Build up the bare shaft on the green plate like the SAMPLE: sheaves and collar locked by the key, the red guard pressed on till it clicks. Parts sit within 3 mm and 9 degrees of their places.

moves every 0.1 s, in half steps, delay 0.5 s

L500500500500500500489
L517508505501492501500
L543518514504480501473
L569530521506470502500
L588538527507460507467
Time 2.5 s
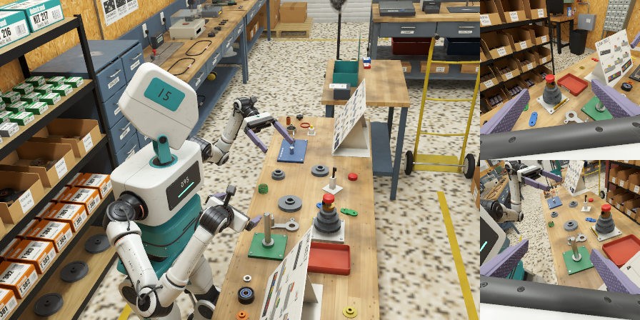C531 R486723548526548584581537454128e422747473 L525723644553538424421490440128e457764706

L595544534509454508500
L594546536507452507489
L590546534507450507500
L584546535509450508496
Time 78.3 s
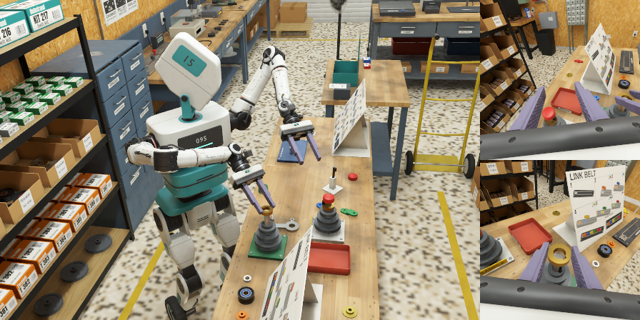C531 R509754582546553429416500446046e423696584 L551721610526542413404500472060e526661736

R500506497
R501506499
R500508500
R500508500
R500508500
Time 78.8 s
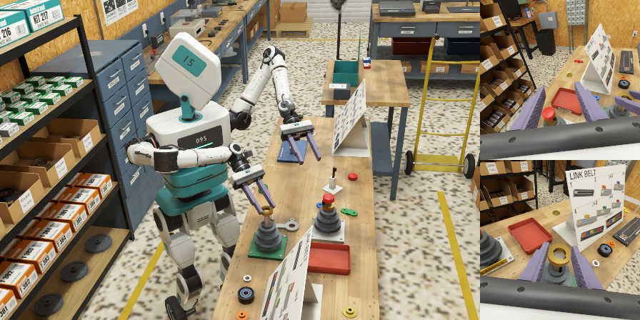C531 R509755582545553428415500447046e423696585 L551721610526542413404500472060e526661736

R500506500
R499506501
R499506501
R500504500
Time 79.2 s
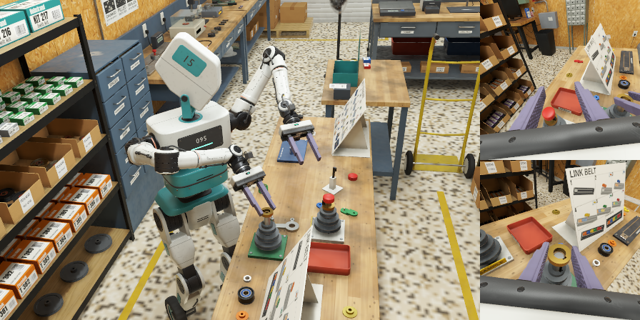C531 R509757582545553428415500447046e423697584 L551721610526542413404500472060e526661736

hold
hold
R500518500
R500534500e509512502
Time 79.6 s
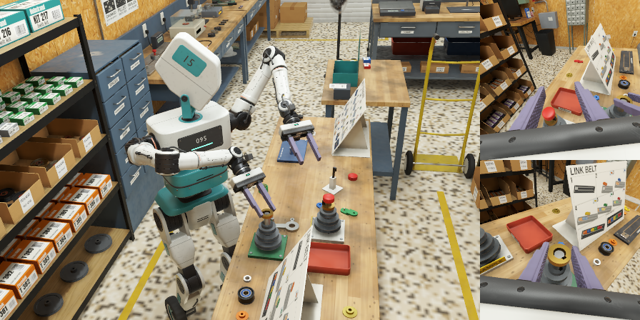C531 R509758582545553428415500447046e424698584 L551721610526542413404500472060e526661736

R500536500
R499530501
R499522501
R500512500
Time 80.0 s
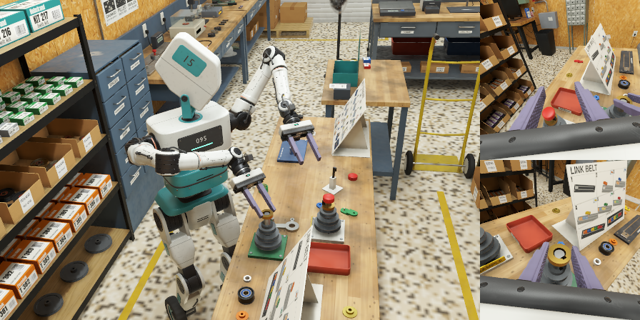C531 R509760582545553428415500447046e424699584 L551721610526542413404500472060e526661736

R500506500
R500502500500500500518
hold
hold
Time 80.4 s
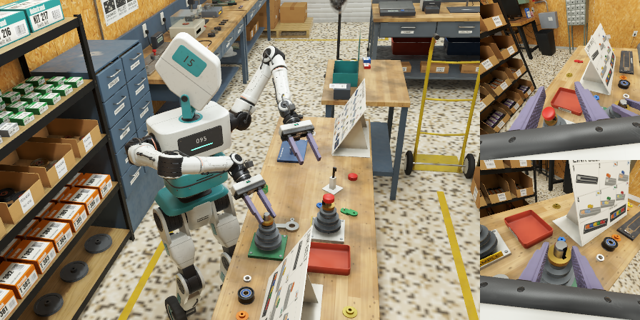C531 R509766582545553428415500447046e425702585 L551721610526542413404500472060e526661736

hold
hold
hold
hold
hold
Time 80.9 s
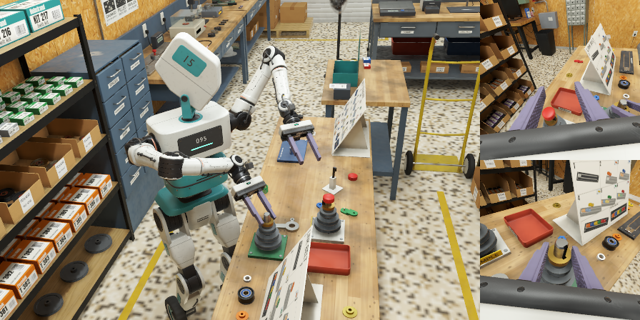C531 R509767582545553428415500447046e426703585 L551721610526542413404500472060e526661736

R491488513
R482478527
R478470537
R475468540
R479472532
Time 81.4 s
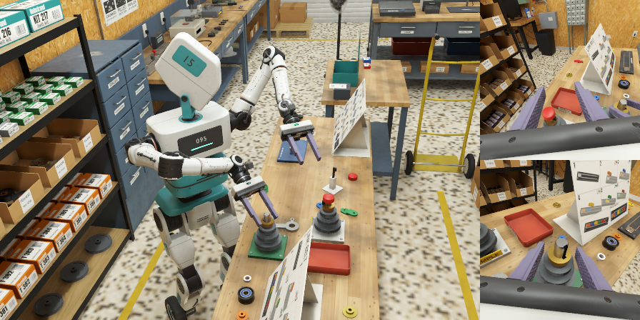C531 R509768582545553428415500447064e426703585 L551721610526542413404500472060e526661736

R486480522
R492490512
hold
R501500501
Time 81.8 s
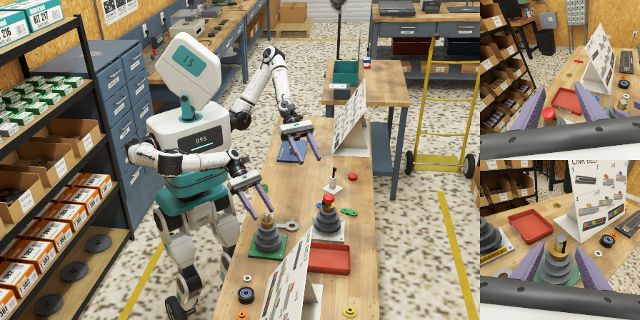C531 R504761589546553429416500446064e426699585 L551721610526542413404500472060e526661736

hold
R500500500
hold
B500500501
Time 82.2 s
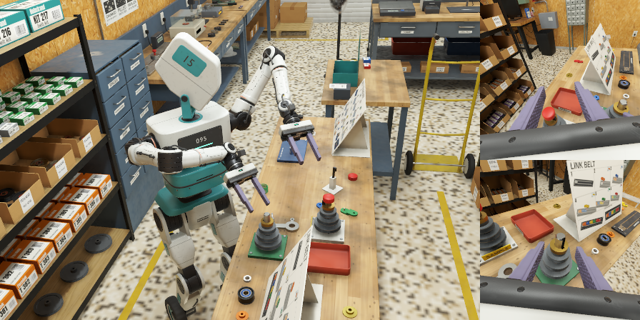C531 R502759592545553428415500447064e426698586 L551721610526542413404500472060e526661736

B500500507
B500500515
B500500523
R501500501 L501500501 B500500530
B500500537
B500500544
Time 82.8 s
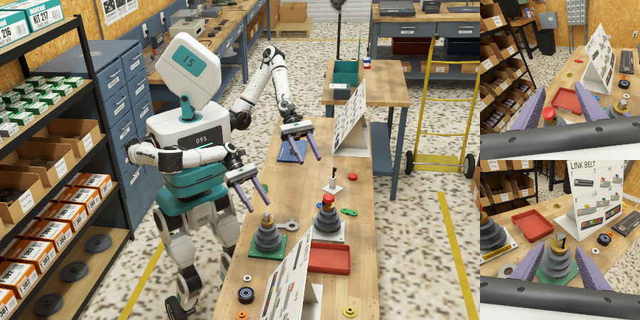C531 R503759593546553429416500446064e427698586 L552721611526542413404500471060e526661737

L500500503500498500500 B500500551
R501500501 B500500557
B500500562
L500500500 B500500567
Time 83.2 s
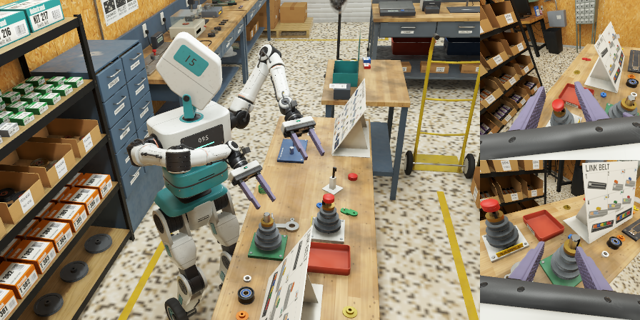C531 R510759599551553432420500440064e433698586 L557721620533542415407500464060e523661743

B500500571
B500500575
B500500578
B500500580
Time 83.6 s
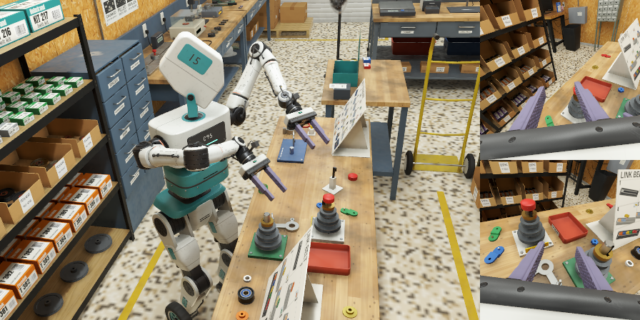C531 R525759616563553443433500426064e453698590 L568721646549542423416500446060e510661761

R499500501 B500500581
L499500501 B500500582
B500500582
L500500500 B500500581
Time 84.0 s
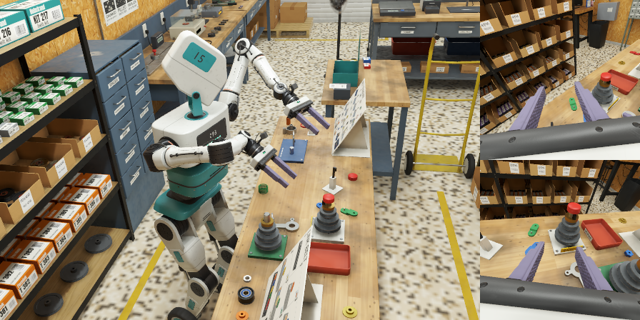C531 R538759637573553456449500414064e470698596 L573721675563542434428500431060e496661774

B500500579
B500500577
B500500574
B500500570
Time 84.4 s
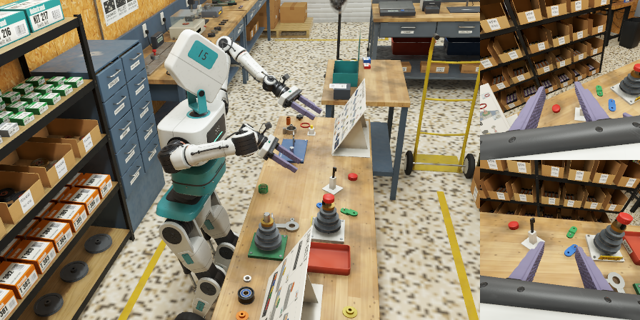C531 R547759671582553479475500403064e496698614 L571721717579542454450500413060e466661792

B500500565
B500500561
B500500556
L501500499 B500500549
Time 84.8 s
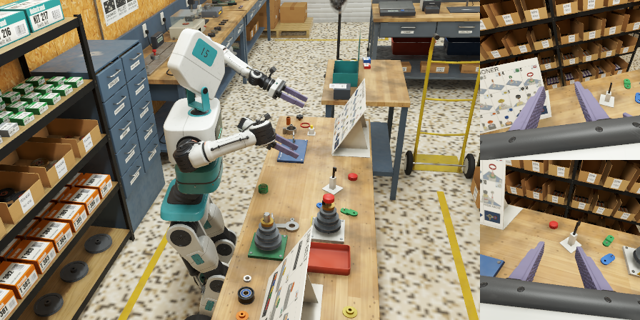C531 R548759700585553499498500400064e511698633 L560721751587542474472500404060e440661798

B500500542
R501500499 B500500536
B500500529
B500500521
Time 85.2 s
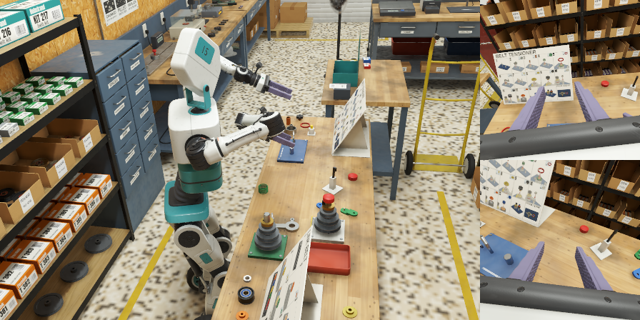C531 R544759723583553515517500401064e520698650 L546721775590542491491500400060e419661799

R501500499 L501500499 B500500513
L503500497
R501500499
hold
